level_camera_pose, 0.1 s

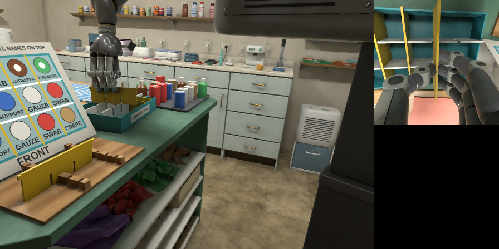R -268 189 921, 3 99 -15, -28 -14 -95, 0, tips 0 -11 174, 30 9 177, 0 10 178, -30 10 178. Base. Camera 1109, 2 33 95, 100 -5 0
R433547480503599485472486405000t500500500i500500500m500500500r500500500 B500500500

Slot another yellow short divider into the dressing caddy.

R433549480502599485472486405000t500525486i500486494m500486494r500486494
